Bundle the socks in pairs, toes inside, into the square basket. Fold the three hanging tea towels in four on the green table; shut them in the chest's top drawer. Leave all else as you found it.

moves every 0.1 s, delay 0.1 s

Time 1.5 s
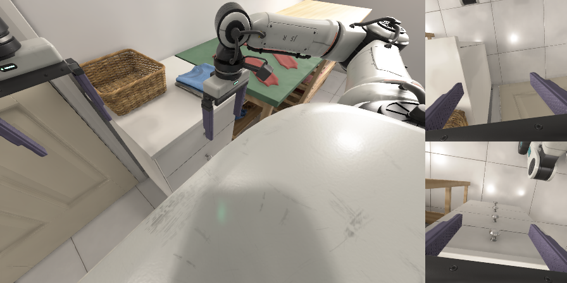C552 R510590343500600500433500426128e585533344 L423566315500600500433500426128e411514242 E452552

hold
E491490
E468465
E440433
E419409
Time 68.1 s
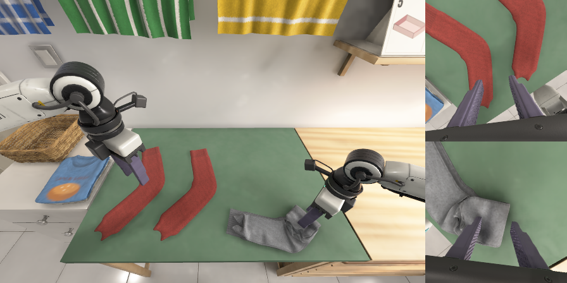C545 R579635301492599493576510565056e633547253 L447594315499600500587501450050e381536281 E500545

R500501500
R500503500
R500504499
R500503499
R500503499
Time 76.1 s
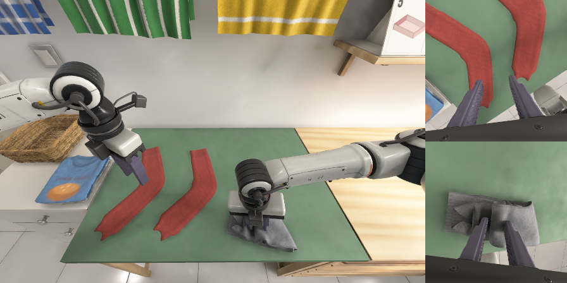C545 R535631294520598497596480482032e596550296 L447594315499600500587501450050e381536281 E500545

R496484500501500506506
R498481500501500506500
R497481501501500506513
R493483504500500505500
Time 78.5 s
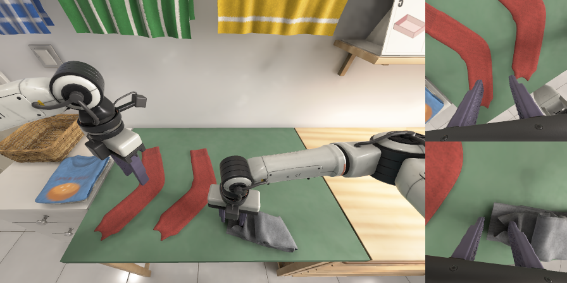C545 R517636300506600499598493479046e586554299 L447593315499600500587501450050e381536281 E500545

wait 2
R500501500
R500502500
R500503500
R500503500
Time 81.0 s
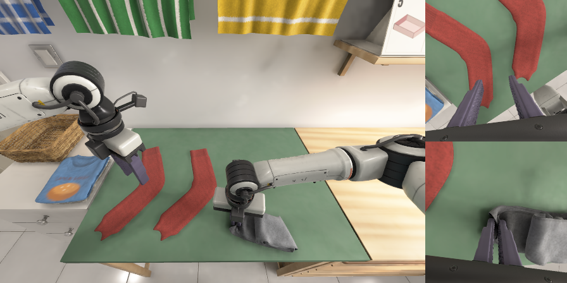C545 R520637299506600499598494480008e590554298 L447593316499600500587501450050e381536281 E500545

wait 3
R502504499
hold
hold
R502496499500501503500
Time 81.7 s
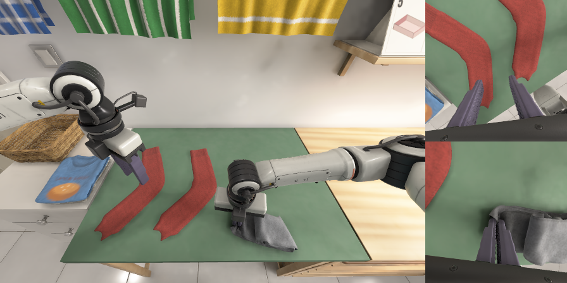C545 R521637299506600499598494480004e590554298 L447593316499600500587501450050e381536281 E500545

R505491499501501506500
R507489498502501507500
R508487498502500508500
R509486498502500509500
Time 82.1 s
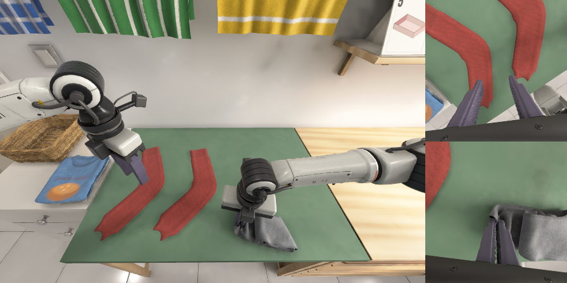C545 R524632298496600501598504479004e601552293 L447593316499600500587501450050e381536281 E500545

R511486497501500509500
R514487497501500509500
R515488497502500509500
R516490496502500508500
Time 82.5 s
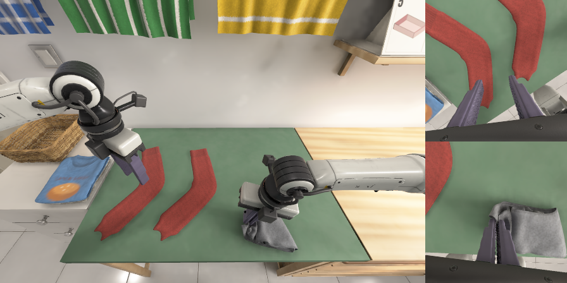C545 R530626297482598504596519480004e615549282 L447593316500600500587501450050e381536281 E500545

R516492496501500508500
R517493496501500509500
R517495496502500509500
R516497496502500509500
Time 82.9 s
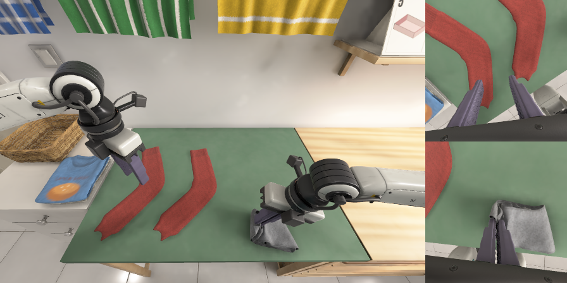C545 R537623295469595507593532480004e628546266 L447593316500600500587501450050e381536281 E500545

R515500496501500508500
R514502496501500508500
R513504497501500509500
R511506498501500509500
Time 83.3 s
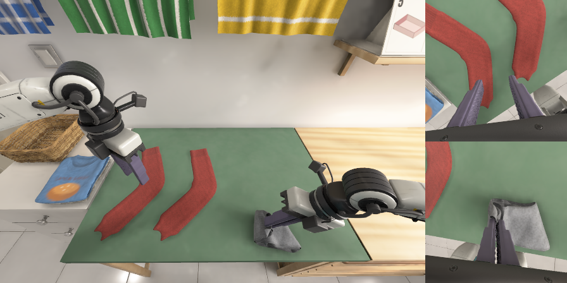C545 R543624293457590509588544481004e635543250 L447593316500600500587501450050e381536281 E500545

R508508498502500509500
R505509498502500509500
R504510499502500508500
R503507500
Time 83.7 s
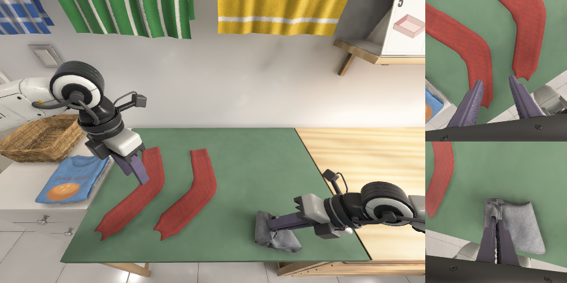C545 R546627293445583512581556483004e637542242 L447593316499600500587501450050e381536281 E500545

hold
R500500500500500500500
hold
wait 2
R503504499
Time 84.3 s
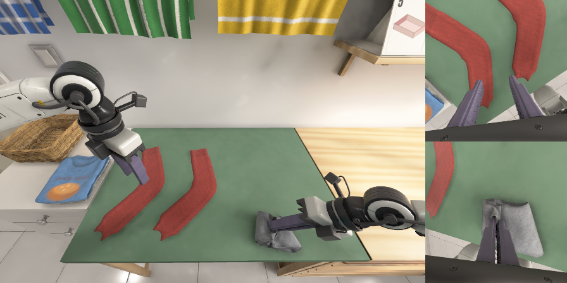C545 R546628293445582512581557483004e637541241 L447593316499600500587501450050e381536281 E500545

R507508499500500500510
R507506498499499498505
R506503498498499495513
R505501499498500493500
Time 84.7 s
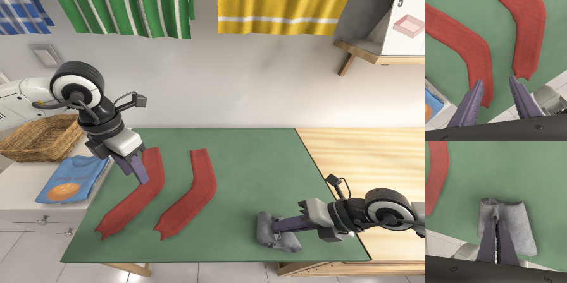C545 R549630292447584510583553483004e637542241 L447593316499600500587501450050e381536281 E500545

R505501500499500492522
R505501499499500492500
R506501499499500493500
R507501499499500492500
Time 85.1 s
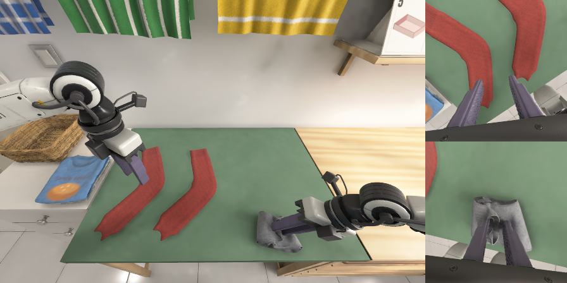C545 R552631292458590509588543482026e636542244 L447593316499600500587501450050e381536281 E500545

R508500498498500492500
R509500498498500492500
R510501498498500492500
R509501498498500492500
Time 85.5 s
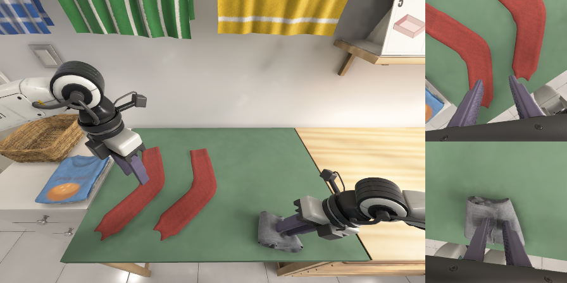C545 R556631291469595506593532481026e635543246 L447593316499600500587501450050e381536281 E500545

R509499499499500492506
R507491499499499492500
R504482499499499492512e496495513
R502479499498499492500
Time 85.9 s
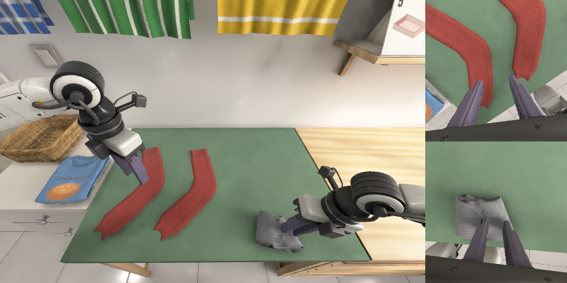C545 R559627290481598504596520481026e634542251 L447593316499600500587501450050e381536281 E500545

R501479500498498492519
R496478505499496492500
R491477510499495492506
R490477512498495492500
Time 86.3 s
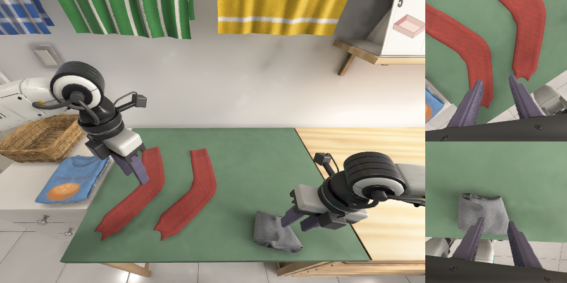C545 R557617292493600502599507486051e630541262 L447594316499600500587501450050e381536281 E500545

R491478511498495493500
R494486506499496495500
hold
hold
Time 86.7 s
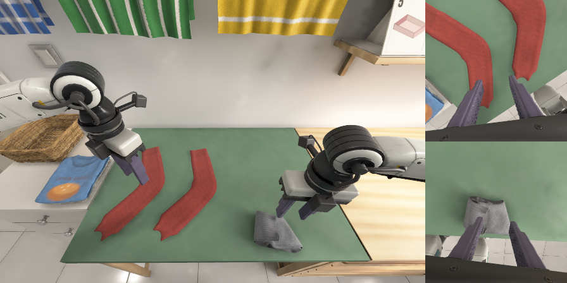C545 R554610295501600500600499491051e625539271 L447594316499600500587501450050e381536281 E500545

hold
hold
hold
B500500506
B500500519
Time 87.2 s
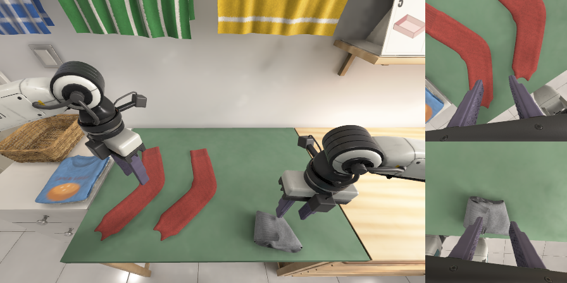C545 R554611295500600500600500491051e625539271 L447594316499600500587501450050e381536281 E500545

R499500501 B500500533
L499500499 B500500545
L499500499 B500500555
B500500564
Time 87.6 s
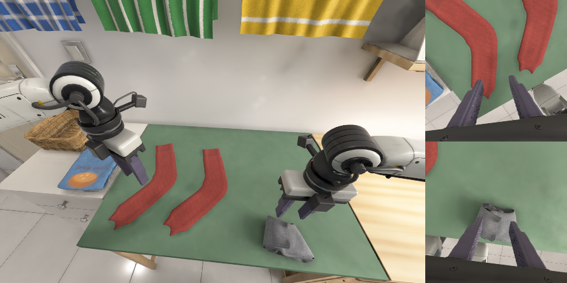C545 R554611295500600500600500491051e625539271 L447594315499600500587501450050e381536281 E500545

L499500500 B500500569
R499500500 B500500571
B500500571
B500500567
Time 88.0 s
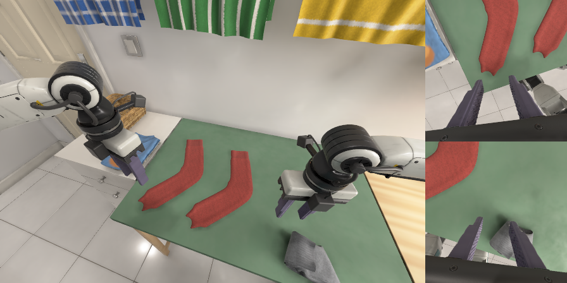C545 R554611295500600500600500491051e625539271 L447594315500600500587501450050e381536281 E500545

B500500560
B500500552
L501500500 B500500541
R501500500 B500500528
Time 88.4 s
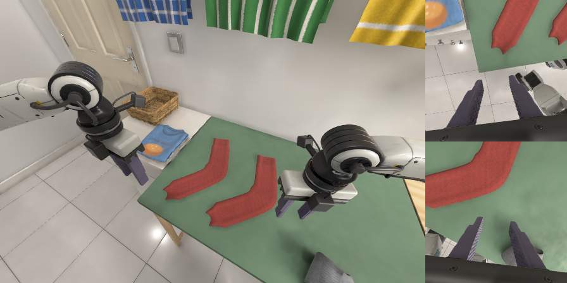C545 R554611295500600500600499491051e625539272 L447594315500600500587501450050e381536281 E500545

B500500514
R501500499 L501500501
hold
hold
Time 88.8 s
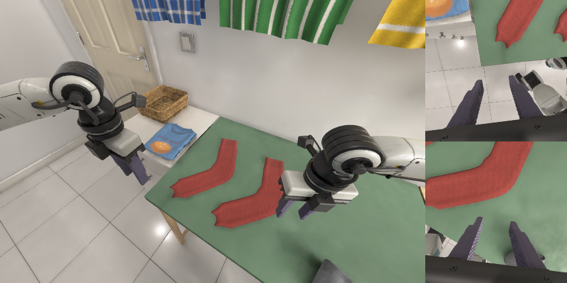C545 R554611295500600500600500491051e625539271 L447594316499600500587501450050e381536281 E500545

hold
R497500508501500500500 L502503501500498500500
R494500516502501500500 L504506502500496499500
R492500521503501500500 L505508503500494499500
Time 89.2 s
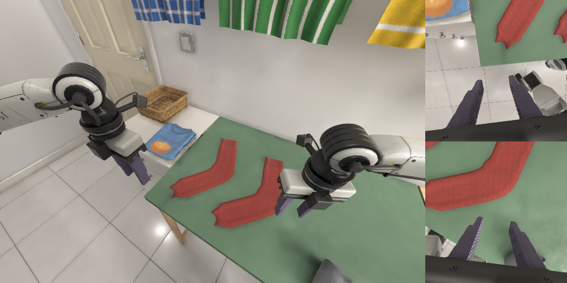C545 R553611299500600501600500491051e624540273 L448595316500600500588500453050e382537282 E500545

R492500524503501499500 L506509504500493500500
R491501526503501499500 L507510504500493500500
R491502529504501499497 L507511504500492500500
R490502530504501500497 L507511505500492500500
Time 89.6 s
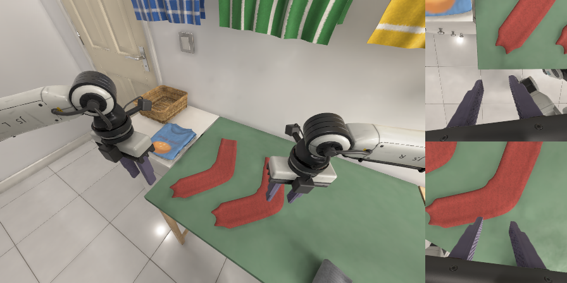C545 R549611310502600506599499489051e618540280 L451599318500600500593500463050e384539284 E500545

R489502532504501500500 L508512505500491500497
R488503534505502499500 L509512505500491500500
R487504535505502499500e482498517 L509513505500491500500
R487504535505502499500e481500516 L508513505500490500500
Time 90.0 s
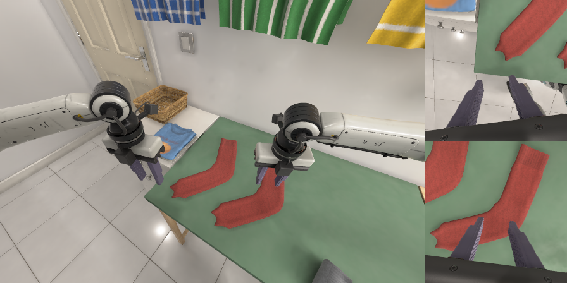C545 R544612325503599512599498486048e611541288 L455605320500600500597500477047e388541287 E500545

R487504537506501499500e482503514 L509513505500490500500
R487506537506501500500e480502514 L509514506501490499500
R487507538506502500497 L509515506501489499500
R487507538505502499500 L509514506500489500500
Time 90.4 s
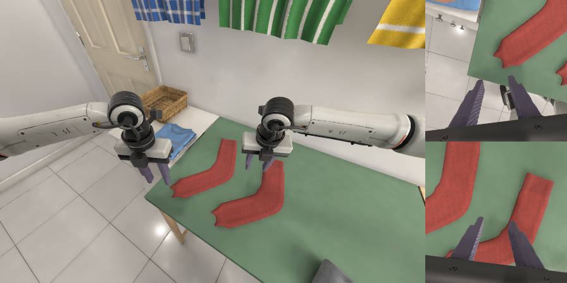C545 R539615342505598519599498484048e602542294 L459611322500600500600500493047e391544290 E500545

R487508538505501499500 L510514506500490500497
R487508538506501500500 L510514506500490500497
R487509537506502500500 L509513505500490500497
R488509536506502500500 L509513505501490500500
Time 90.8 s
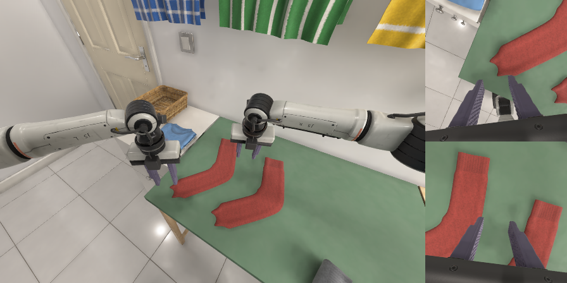C545 R533619359507596526598498481048e590545300 L463617325500600499600500509044e395548292 E500545

R488510535505501500500 L509513505501490500500
R488510534505501499500 L509512505500491500500
R488510533505501499500 L508512505500491500500
R489510531505501500500 L507512505500491500500
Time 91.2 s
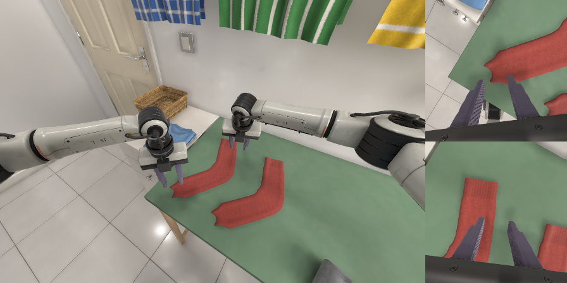C545 R528623374509594532598498479045e578547303 L467623327500600500597500524044e400551294 E500545

R490510529505501500500 L507511504500492500500
R491509527505501500497 L507509504501493500500
R491509525504501500500 L506509504501494500500
R492508522503501500500 L505508503500494499500
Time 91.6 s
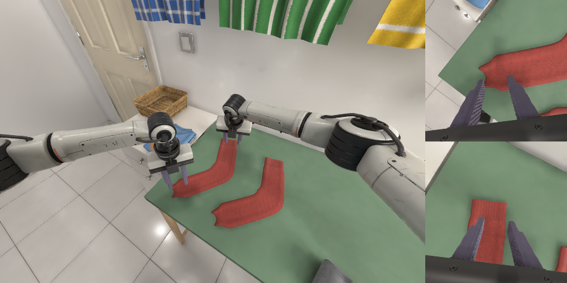C545 R524627386509592537597499477045e565550305 L470628329500600500594500534044e403554296 E500545

R493507518503501500500 L504506503500495499500
R496504510 L503503502500497500500
R499501503
hold
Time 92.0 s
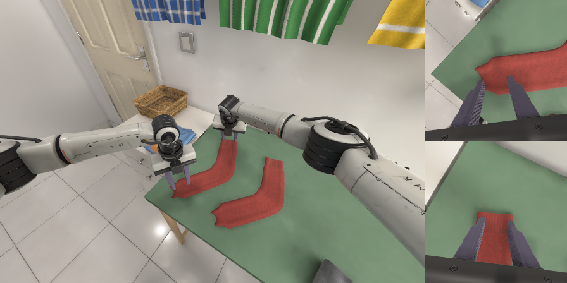C545 R522629391510592539597500476042e557552305 L471629330500600500592500539044e404555296 E500545

hold
hold
hold
R500504500 L499505500
R500508500 L499509500
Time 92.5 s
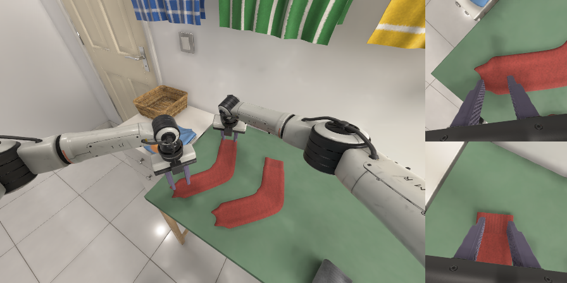C545 R522630391510591539597500476042e557552305 L471630330500600500592500539044e404555296 E500545

R499510501500499500500 L499511501
R499509501 L499511501
R499509500 L499511500501500500500
R499509500 L500510500
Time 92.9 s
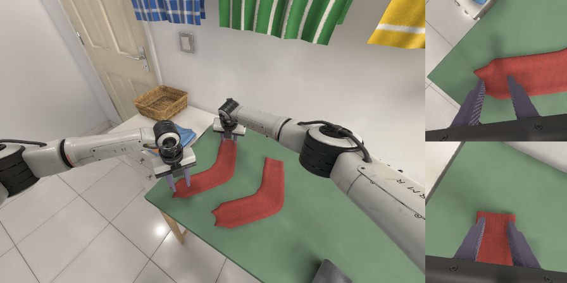C545 R522634391509591539597500477042e555554304 L471635330500600500592500539044e405557295 E500545

L500506500
R500501501
hold
hold
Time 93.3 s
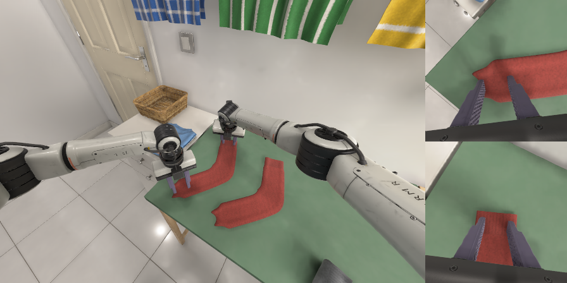C545 R522635392509591539597500477042e554555304 L471637330500600501592500539044e405558295 E500545

hold
R500501500 L500501500
hold
R500502501 L500501500
L500501500
R500501500 L500502500
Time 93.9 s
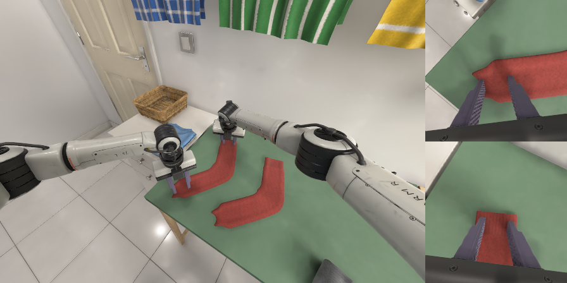C545 R522636392509591539597500477042e554555304 L471637330500600501592500539044e405558295 E500545

R500501500 L500502500500500500497
R501502501 L500501500500500500509
R500502501 L500501500
hold
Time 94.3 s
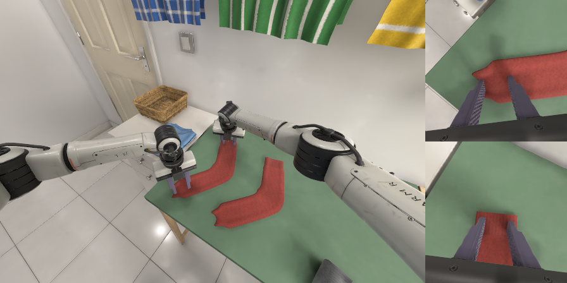C545 R522636392509591539597500477042e553556303 L471637330500600501592500539041e405558295 E500545

hold
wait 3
R500502501501500500493 L501501501500501500492
L502502501499501500500
R501503501500501500490 L504502502499500500490
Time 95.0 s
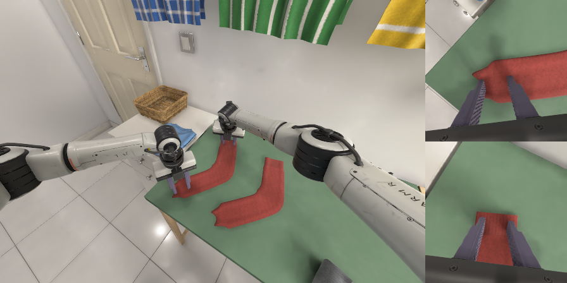C545 R522636392510591540597500477042e553556304 L471638330500600501592500538042e405558296 E500545

R501504501500501500492 L505502502
R500504500500500501490 L505502502
L503502501500500500490
R501504500499500500490 L504503502500500500490
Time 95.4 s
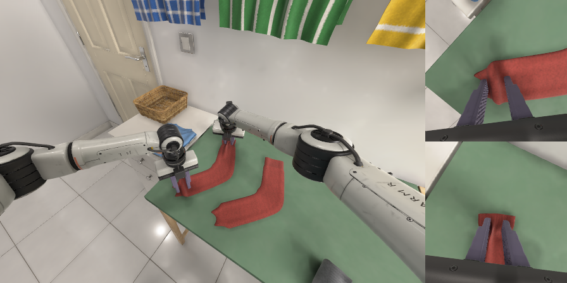C545 R522636393509591540597501476023e553556304 L473638331500600500592500539024e407559296 E500545

L504503502500500500490
R499504500500500500496 L505503502500500500490
L504503502499500500496
R500504500500500500495 L504503502500500500494
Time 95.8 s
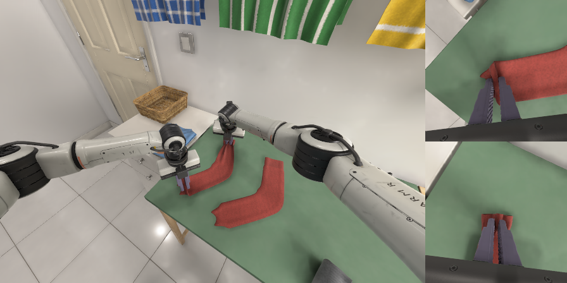C545 R522636393510591540597500476008e553556304 L474638332500600500592500539008e409559297 E500545

L504503502500500500500
L504503502
hold
L502502501
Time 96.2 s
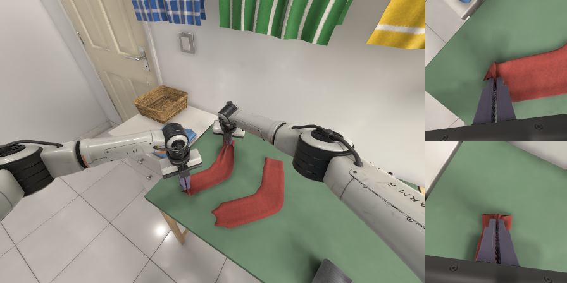C545 R522636393510591541597500476003e553556304 L475638332499600500592501539004e410559298 E500545

hold
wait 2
R501496499499500500500 L502494500
R502487499 L503486499500500499500
R503481499 L502481499
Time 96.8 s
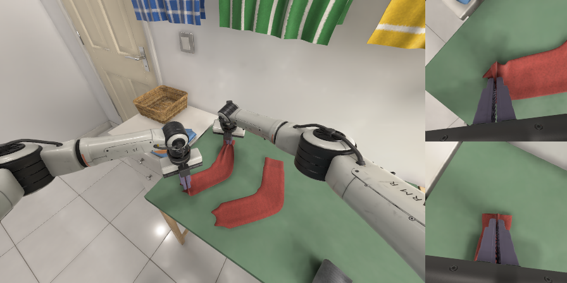C545 R522634392510591540597500476003e555554304 L476635332500600500592500539004e409557297 E500545

R503478498499500501500 L502479497
R507473495 L507473494
R512467491 L512467491
R514464489 L513464489500500500500
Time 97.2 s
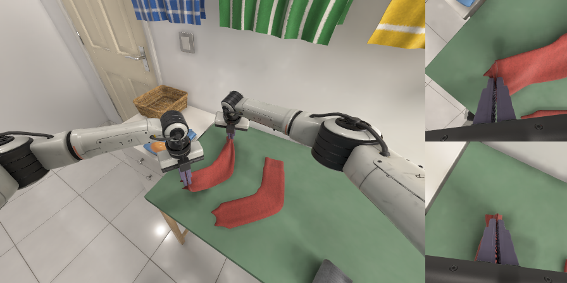C545 R525622390509591540597501477003e566548305 L479623329500600500592500539004e410553299 E500545

R515465488 L514464488
R518470485496504500500 L517470485500503500500
R522475482493507501500 L522476482500507500500
R524478482493508502500 L524478481499508500500
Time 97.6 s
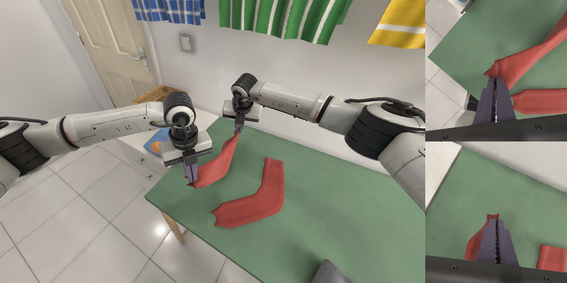C545 R533608383510593535596500472003e577541305 L487609322501600501594499534004e414547302 E500545

R526480480493508502500 L525479481499508500500
R532488478 L527488481
R538498476498502500500 L530497482
R541503476 L531501483
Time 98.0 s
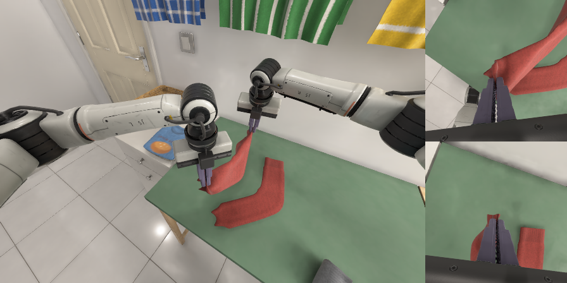C545 R547602374511595529594500465003e592538300 L499603314501600500596499527004e424545305 E500545

R540503476 L532501483
R540503475 L532501483
R540503475 L531501483
R540503476 L531500482
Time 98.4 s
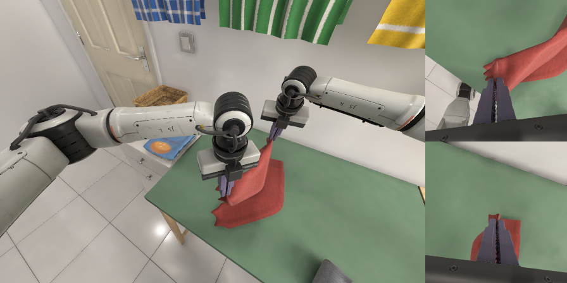C545 R565603363510595529593501464003e609539289 L513603306500600500596500527004e438545307 E500545

R538504477 L530503483
R528515482 L523515486
R515527488 L514527490
R505528495 L505527496
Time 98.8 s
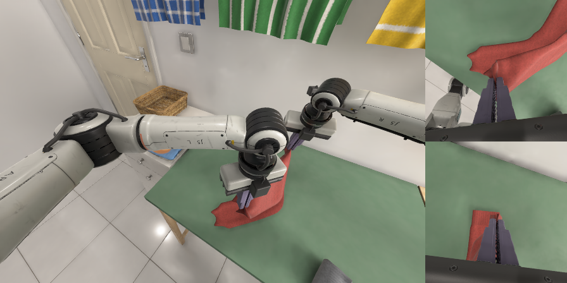C545 R577610354510595528593500464003e619541279 L523610300500600500596500527004e448549306 E500545

R500523501 L500522501
R498520502 L498519502
R497519502 L497519502
R494519504e494504506 L495520505
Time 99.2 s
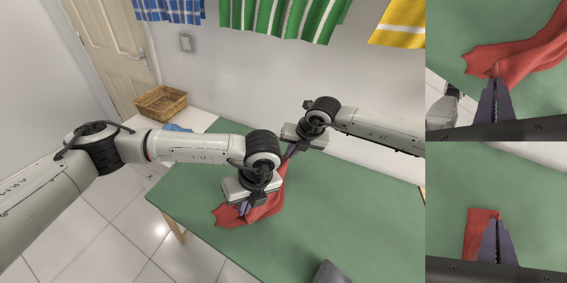C545 R576620355511595528593500464003e618545280 L522619300501600500596499527004e447553305 E500545

R491520507 L492520507
R490519509 L490519508
R491519507 L490518508
R492515506 L492516506
